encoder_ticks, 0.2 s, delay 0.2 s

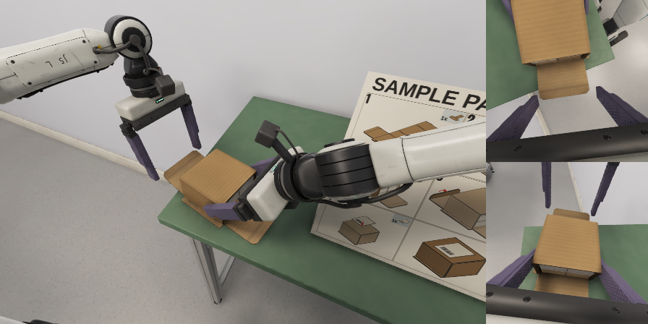R joints 111 16 -123 115 -128 22 62, 426 113 40, 28 65 -71, 92 -39 0, 114. L joints 87 52 -84 90 -83 92 -75, 486 266 38, -7 -14 -99, -91 41 1, 119. Torso joints 256. Base. Head 14 46. Camera 148 19 426, 67 17 -72, 24 -97 0
3308,2232,651,3355,586,2303,2754,114,3039,2637,1098,3076,1105,3098,1194,119,256,0,0,2048,2206,2572

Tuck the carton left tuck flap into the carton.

3306,2232,654,3354,583,2307,2757,106,2995,2653,1122,2959,1184,3092,1060,84,256,0,0,2048,2206,2572
